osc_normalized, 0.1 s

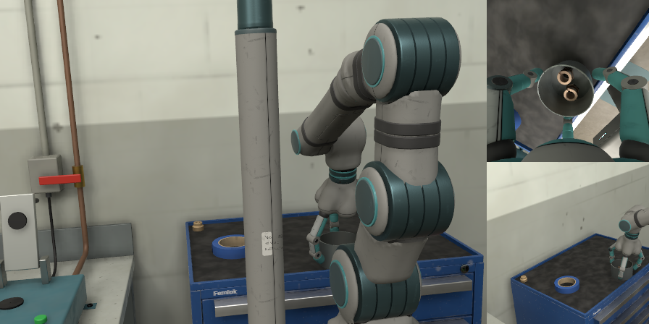R 388 -65 41, 25 -5 -97, -96 8 -25, 104, tips 0 -62 179, 53 31 179, -53 31 179. Camera -714 292 468, 98 -12 -19, -13 -99 -4

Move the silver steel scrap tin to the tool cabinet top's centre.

[0.000, 0.000, 0.000, 0.000, 0.000, 0.000, -0.05, 0.000, -0.010, 0.000, -0.010, -0.008, 0.000, 0.010, -0.006, 0.000]
